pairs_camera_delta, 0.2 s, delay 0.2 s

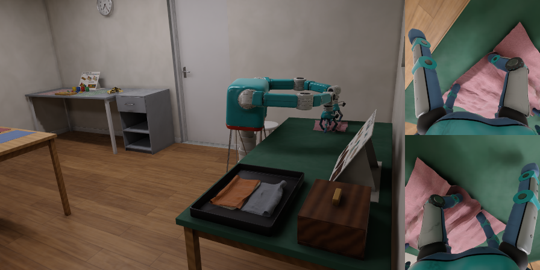R 822 -38 2022, 9 95 28, -86 -7 50, 37, tips 0 -32 123, 93 0 111, 0 19 121, -93 0 112. L 930 -103 2202, 7 95 29, 86 9 -50, 76, tips 0 44 123, 92 0 112, 0 -45 123, -96 0 109. Base. Camera 635, -8 -95 -29

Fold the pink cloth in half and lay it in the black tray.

R: position x=-3 y=-17 z=-5 rotation rx=+0.1 ry=-0.4 rz=+0.3 grip=-33 thumb thumb_x=+0 thumb_y=+15 thumb_z=-4 index index_x=-5 index_y=+0 index_z=+4 middle middle_x=+0 middle_y=-17 middle_z=-7 ring ring_x=+5 ring_y=+0 ring_z=+4 | L: position x=-6 y=-21 z=-4 grip=-1 thumb thumb_x=+0 thumb_y=-1 thumb_z=+0 index index_x=+2 index_y=+0 index_z=-2 middle middle_x=+0 middle_y=+1 middle_z=+1 ring ring_x=-1 ring_y=+0 ring_z=-1 | base forward=+0 left=+0 turn_left=+0.0
